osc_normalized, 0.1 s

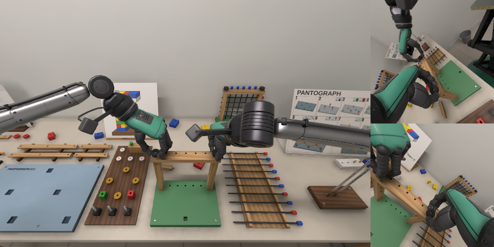R 421 -92 992, 0 0 -100, 99 12 0, 17, tips 15 30 124, 23 61 125, 6 63 125, -10 41 57, -21 41 52. L 422 89 993, 1 0 -100, 10 99 0, 17, tips 16 -30 124, 24 -62 125, 6 -63 125, -10 -41 57, -22 -41 52. Base. Head 0 35. Camera 123 0 1353, 77 0 -64, 0 -100 0

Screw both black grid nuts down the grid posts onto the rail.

[0.000, 0.000, 0.000, 0.001, -0.003, -0.135, 0.96, 0.000, 0.000, 0.000, 0.000, 0.000, 0.000, 0.000, 0.000, 0.000, 0.000, 0.000, 0.000, 0.000, 0.000, 0.000, 0.000, 0.000, 0.000, 0.001, 0.000, -0.153, 0.95, 0.000, 0.019, 0.000, 0.001, -0.012, 0.000, 0.000, -0.006, 0.000, 0.000, 0.000, 0.000, 0.000, 0.000, 0.000, 0.000, 0.000, 0.000, 0.000, 0.000]
